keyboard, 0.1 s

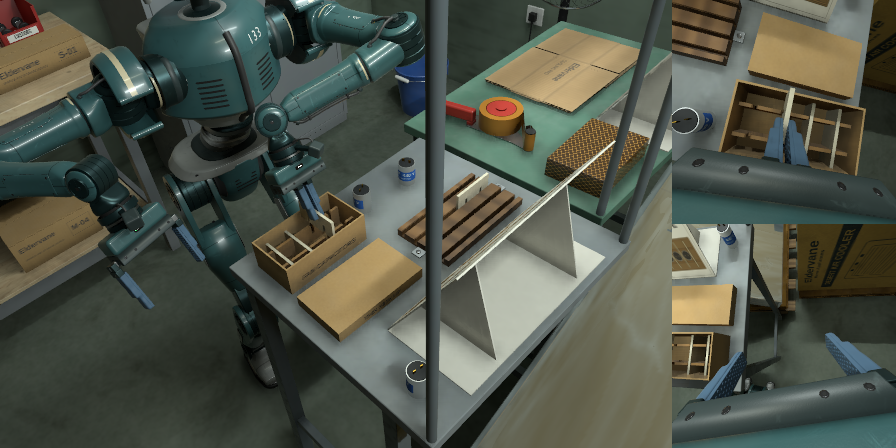R -356 709 649, 42 86 -28, -57 1 -82, 110. L -128 791 875, 31 89 -34, -74 0 -67, 5. Base. Camera 890, -7 69 72, 99 11 0

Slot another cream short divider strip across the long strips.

L> f5 x5
